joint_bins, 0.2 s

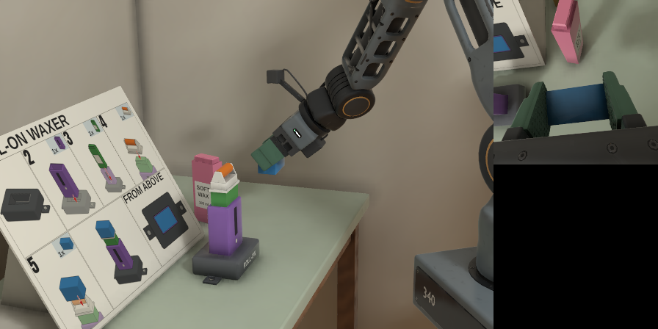R joints 73 25 120 -76 -30 -135, 294 -454 140, 64 -44 -63, -55 -83 2, 56. Torso joints 499. Base. Camera 667 886 569, -23 -92 -31, -97 25 -3

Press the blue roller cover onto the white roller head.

118 99 154 136 137 129 126 128 128 128 128
